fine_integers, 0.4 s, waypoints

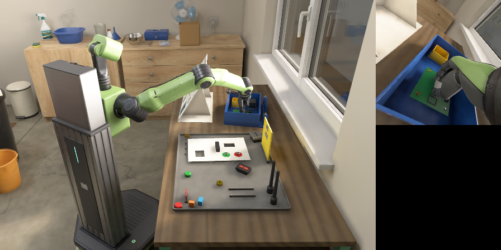R 591 -467 46, 0 -2 -100, 94 35 -1, 19, tips 15 29 124, 24 63 125, 6 63 125, -10 43 56. Base. Camera -827 -1075 825, 72 49 -49, 56 -83 -2
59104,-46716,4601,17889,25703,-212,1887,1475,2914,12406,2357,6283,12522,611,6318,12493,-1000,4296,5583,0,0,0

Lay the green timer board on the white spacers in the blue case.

59074,-46712,4448,17871,25725,-190,2374,1471,2625,12437,2404,6621,12550,624,6660,12529,-995,4214,5632,0,0,2
